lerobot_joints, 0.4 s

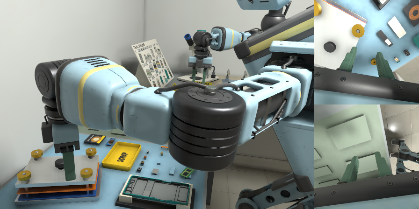R joints 129 71 -95 118 -87 91 128, 444 -356 885, 0 0 -100, -99 -14 0, 38. L joints 121 76 -86 90 -90 93 -120, 489 519 879, 0 -1 -100, -71 70 0, 44. Torso joints 340. Base. Camera 113 894 1221, 38 -86 -35, -91 -42 3
{"right_j1.pos": 129.3, "right_j2.pos": 71.1, "right_j3.pos": -95.1, "right_j4.pos": 117.5, "right_j5.pos": -86.7, "right_j6.pos": 90.9, "right_j7.pos": 128.0, "right_grip.pos": 35, "left_j1.pos": 120.6, "left_j2.pos": 76.0, "left_j3.pos": -86.1, "left_j4.pos": 90.4, "left_j5.pos": -89.7, "left_j6.pos": 92.9, "left_j7.pos": -120.2, "left_grip.pos": 40, "t1.pos": 340.0, "forward.pos": 0.0, "left.pos": 0.0, "turn_left.pos": 0.0}

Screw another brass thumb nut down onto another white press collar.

{"right_j1.pos": 129.3, "right_j2.pos": 71.2, "right_j3.pos": -95.1, "right_j4.pos": 117.7, "right_j5.pos": -86.9, "right_j6.pos": 90.8, "right_j7.pos": 128.2, "right_grip.pos": 35, "left_j1.pos": 115.4, "left_j2.pos": 71.6, "left_j3.pos": -86.3, "left_j4.pos": 69.9, "left_j5.pos": -91.0, "left_j6.pos": 87.5, "left_j7.pos": -129.4, "left_grip.pos": 40, "t1.pos": 340.0, "forward.pos": 0.0, "left.pos": 0.2, "turn_left.pos": 0.0}
